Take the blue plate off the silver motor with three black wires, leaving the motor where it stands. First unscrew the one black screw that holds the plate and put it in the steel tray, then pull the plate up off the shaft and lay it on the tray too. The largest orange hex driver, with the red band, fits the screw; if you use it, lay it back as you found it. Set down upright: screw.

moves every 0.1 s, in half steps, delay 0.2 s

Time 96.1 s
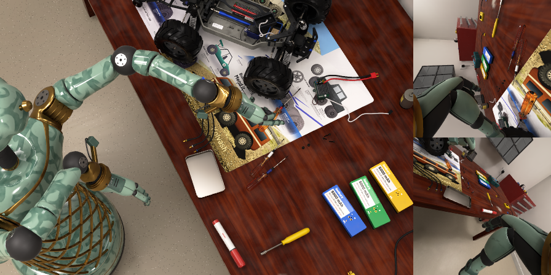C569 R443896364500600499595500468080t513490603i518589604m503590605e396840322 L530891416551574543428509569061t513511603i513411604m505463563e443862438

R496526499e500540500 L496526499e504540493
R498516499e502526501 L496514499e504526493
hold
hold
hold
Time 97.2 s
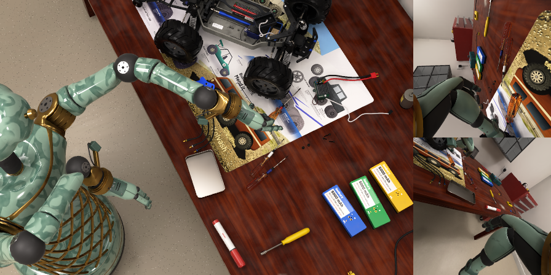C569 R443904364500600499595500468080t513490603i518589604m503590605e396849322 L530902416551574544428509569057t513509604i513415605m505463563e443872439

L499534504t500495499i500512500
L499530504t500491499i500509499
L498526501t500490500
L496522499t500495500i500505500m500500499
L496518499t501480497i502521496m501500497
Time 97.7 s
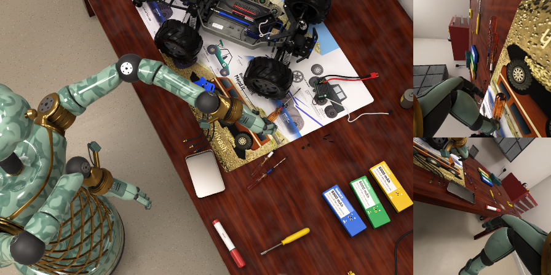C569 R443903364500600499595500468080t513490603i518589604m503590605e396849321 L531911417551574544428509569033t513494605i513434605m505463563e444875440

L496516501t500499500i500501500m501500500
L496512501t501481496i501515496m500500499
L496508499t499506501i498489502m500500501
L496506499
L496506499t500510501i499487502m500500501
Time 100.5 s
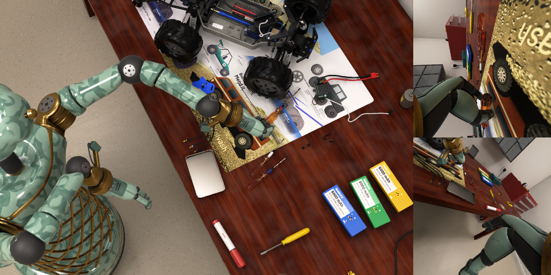C569 R443904364500600499595500468080t513490603i518589604m503590605e396849322 L531917418551574544428509569008t512476604i513447605m505463560e445877440

hold
Lt501493499m500500497
hold
hold
hold
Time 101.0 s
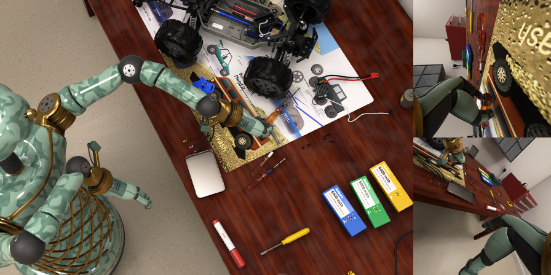C569 R443903364500600499595500468080t513490603i518589604m503590605e396849322 L531917418551574544428509569008t512475604i513447605m505463557e445877440

hold
Lm500499499
hold
L498500499
hold
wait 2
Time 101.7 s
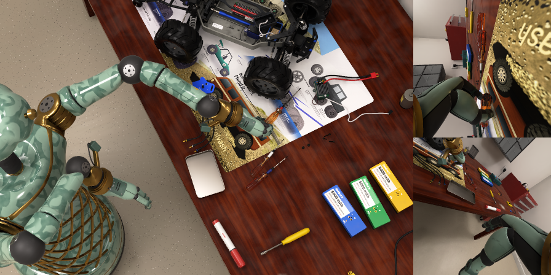C569 R443904364500600499595500468080t513490603i518589604m503590605e396849322 L531917418551574544428509569009t511475604i513446605m505462554e445877440

L496496499
L496492499
L494488498
L495484496
L493480494
L493480494
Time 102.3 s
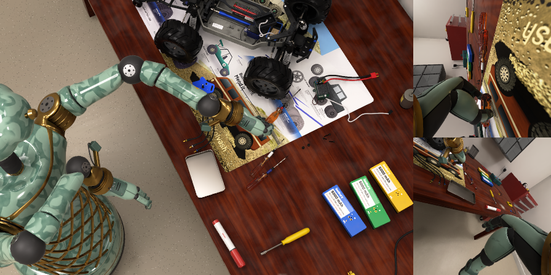C569 R443904364500600499595500468080t513490603i518589604m503590605e396849322 L532916418551574544428509569009t512475604i513446605m505462554e444876440

L493488496
hold
L496498499
hold
Lt501493498i501508498
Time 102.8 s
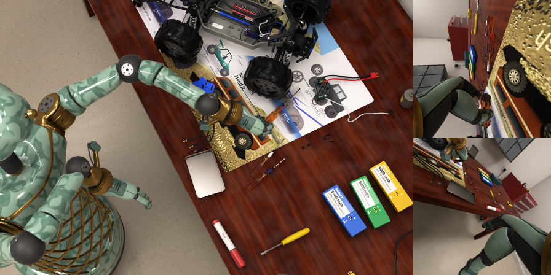C569 R443903364500600499595500468080t513490603i518589604m503590605e396849322 L531912417551574544428509569009t512475604i513446605m505462554e444875439

L495496495t501492498i501509497m500500499
L496492493t501490497i501511497
L494490490
L494490490i501510497
hold
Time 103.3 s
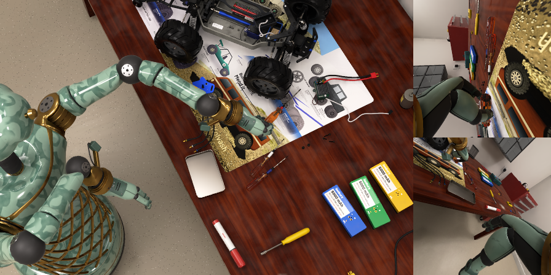C569 R443904364500600499595500468080t513490603i518589604m503590605e396849322 L531912416551574544428509569008t512475604i513447605m506462553e444875439

hold
hold
Rt504502501i500502499
Rt528520501i501511495m500507499
Rt548546491i502519490m500518495
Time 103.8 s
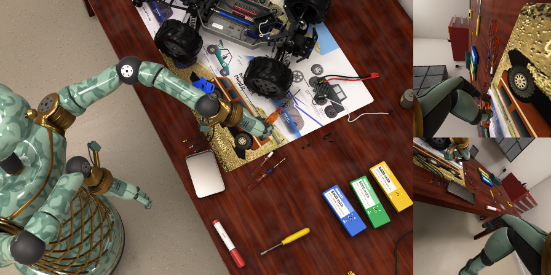C569 R443904364500600499595500468080t513490603i518589604m503590605e396849322 L531911415551574544428509569008t512475604i513447605m506462553e444874438

Rt546568474i504528480m500527490
Rt515576461m500526487
Rt491558467m500519488
Rm500511492
Rt487514492i501504495m500506494
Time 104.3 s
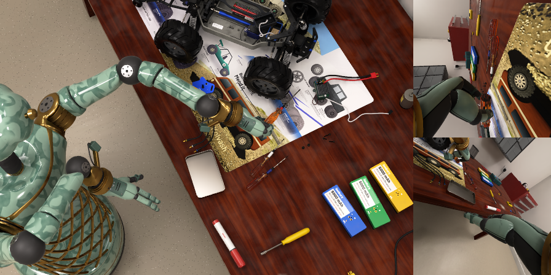C569 R443904364500600499595500468040t565564577i521614589m503619595e396849322 L531911415551574544428509569008t512475604i513447605m506462553e444874438

Rt491506497m500504495
R506502508503496497500 L498488485496496501500
R520506524508488492500 L502470463485490502500
R528508533513482491500 L501458451478486504500
R530508535513480489500 L500456450476486506500
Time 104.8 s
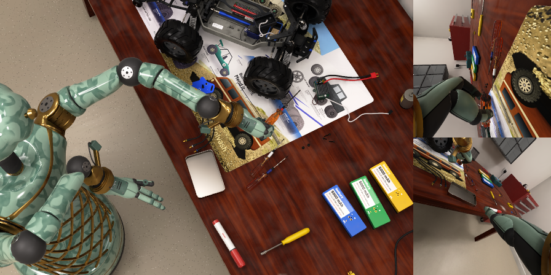C569 R444904366502600501595499470023t547587563i522617586m503628586e396849322 L531909413549576543426510567008t512475604i513447605m506462553e444874437

R527506537513480489500 L497456453476486504500
R524506540513480489500 L495454459476486504500t501488497i502512496
R522506539513480489500 L489454464476486504500t501486496i502514495
R523504538513482489500 L480456467476486504500t502484495i503516494
R521504537513482489500 L474456476476486504500t502481494i503518493
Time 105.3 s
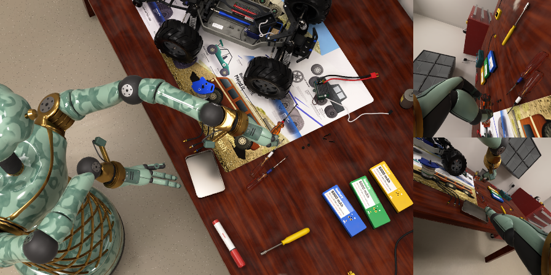C569 R453906377509598515599492488023t546587563i522617586m503628585e401853323 L532897399540587530417521552008t511475604i513447605m506462553e446872423

R518504538513482489500 L473458486476484506500t502481493i503517493
R518504538513482489500 L470458496476484506500
R517506536513482491500 L468458503476486504500t501487495
R515506535513482491500 L466458509476486504500t501490497i501507498e492486523
R512506537511482489500 L465460515478486504500t501493498i501504499
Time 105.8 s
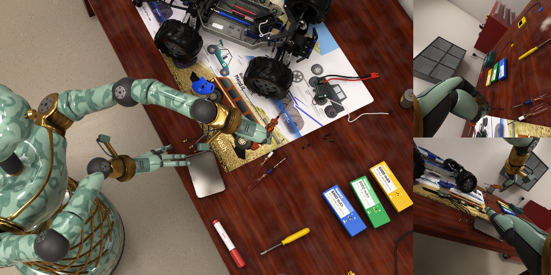C569 R459907389514595529599484505023t546587563i522617586m503628585e406858325 L526885394533593514410527534000t512466602i515458602m506462553e444867420

R513506535511484489500 L463462521477486506500t501492497i501505498
R511506534513484491500 L462464525476486506500t501491497i501507498
R509506534513482491500 L465468530476484504500
R507506533511484491500 L464472538476484506500
R507506533511484491500 L465474542476486506500t501490497i501508497
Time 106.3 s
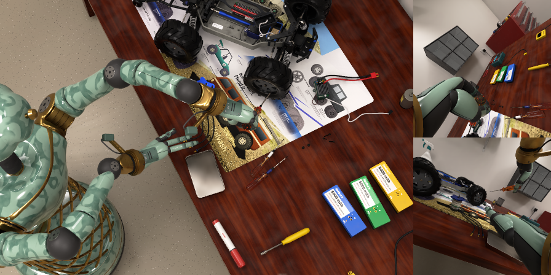C569 R464909400516589542595474519023t546587563i522617586m503628585e411864327 L517874399528596496405529514000t512466603i514457603m506462553e439861429

R505508533511484491500 L466476548478486504500
R504508530511484491500 L467478551478486504500
R504508530510484493500 L466480553476486506500t501489496
R503508528510486493500 L468484553476486506500
R501508527510486493500 L471486552477486506500
